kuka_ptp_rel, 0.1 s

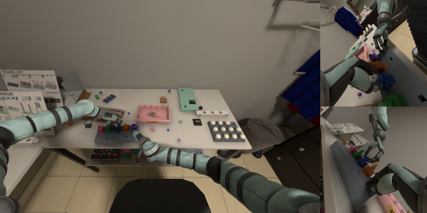R joints 34 6 -71 77 -29 -40 89, 415 164 53, 44 37 -82, 63 52 57, 0, tips 12 40 102, 20 41 105, 6 44 106. L joints 52 65 -72 82 134 -52 -57, 465 282 93, 0 0 -100, -24 97 0, 20, tips 13 -24 104, 20 -57 105, 5 -56 105. Torso joints 344. Base. Head 0 45. Camera 92 2 674, 68 0 -73, 0 -100 0

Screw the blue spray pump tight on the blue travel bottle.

L: PTP_REL {A1 1.14, A2 -2.95, A3 0.73, A4 -4.84, A5 3.24, A6 -9.50, A7 -5.50}
L: GRIP(5.2)
